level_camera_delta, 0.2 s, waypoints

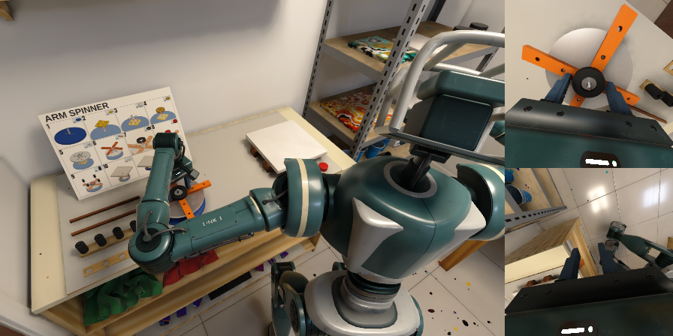R 594 582 724, 0 100 -1, 39 -1 -92, 34. L -212 687 558, 0 100 0, -70 0 -71, 65. Base. Camera 771, 4 71 70, 100 -5 0

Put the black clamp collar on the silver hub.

R500500500 L500500500500500500505 B500500500
